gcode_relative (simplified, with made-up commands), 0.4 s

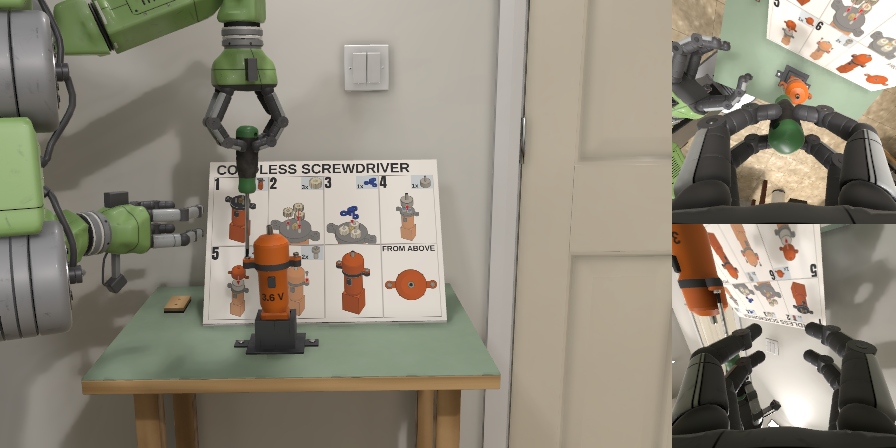R 447 -21 204, 100 0 -6, 0 100 0, 47, tips 18 -32 147, 18 32 147, -18 32 147, -18 -32 147. L 499 -116 310, 0 0 -100, 85 -53 0, 10, tips 19 16 131, 18 -10 132, -18 -12 131, -18 10 132. Base. Camera -253 -808 418, 80 56 -21, 57 -82 -1

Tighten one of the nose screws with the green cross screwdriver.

T2 G91 G1 X-4.2 Y0.4 Z0.1 A-0.3 B-0.1 C-46.0 S0.0
T2 M100 (middle) -1.0 -0.1 1.4
